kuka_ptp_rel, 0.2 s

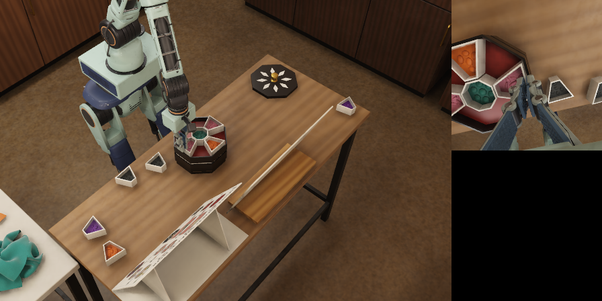R joints 1 23 -16 126 13 32 -26, 405 -97 128, 2 0 -100, 0 -100 0, 2. Torso joints 412. Base. Camera 1229 -830 1479, -41 47 -78, 75 66 1

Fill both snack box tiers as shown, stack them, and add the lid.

PTP_REL {A1 0.09, A2 0.21, A3 0.08, A4 -0.05, A5 0.11, A6 -0.15, A7 -0.11}
GRIP(0.0)
